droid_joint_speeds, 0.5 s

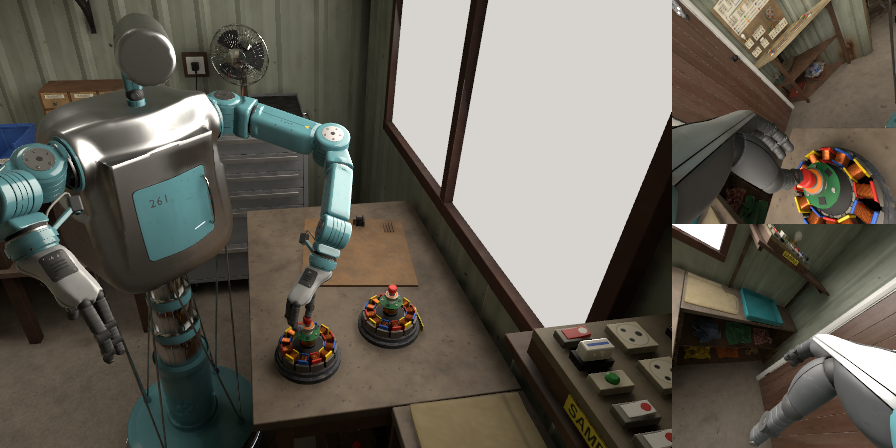R joints 58 66 -20 115 68 -99 31, 449 -375 438, 0 0 -100, 100 0 0, 96, tips 15 -12 123, 21 106 124, 4 106 125. L joints 82 29 -103 83 108 -40 -44, 474 58 157, 0 1 -100, -9 100 1, 27, tips 17 -25 125, 24 -67 125, 6 -68 125. Torso joints 410. Base. Camera 1038 -567 960, -51 67 -54, 79 62 2

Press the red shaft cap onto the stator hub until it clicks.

[-0.01, 0.01, 0.01, 0.02, 0.01, 0.01, 0.01, 0.00, 0.000, 0.000, 0.000, 0.000, 0.000, 0.000, 0.000, 0.000, 0.000, 0.08, 0.15, 0.00, 0.18, -0.03, -0.04, 0.06, 0.67, -0.001, 0.004, 0.000, -0.001, -0.003, 0.000, 0.000, -0.004, 0.001, 0.001, 0.000, 0.000, 0.000]
